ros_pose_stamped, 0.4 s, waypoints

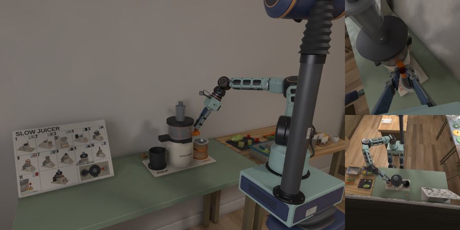R 610 15 953, 16 50 -85, 95 -31 0, 20. Base. Camera -467 737 1401, 85 -44 -29, -46 -89 1
pose: {position: {x: 0.6102, y: 0.0149, z: 0.9531}, orientation: {x: -0.779, y: -0.565, z: -0.221, w: 0.162}}
gripper: {position: 0.0201}
base: {forward: 0.0000, left: 0.0000, turn_left: 0.000}

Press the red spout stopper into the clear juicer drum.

pose: {position: {x: 0.6102, y: 0.0146, z: 0.9384}, orientation: {x: -0.778, y: -0.564, z: -0.224, w: 0.162}}
gripper: {position: 0.0000}
base: {forward: -0.0001, left: 0.0001, turn_left: 0.000}
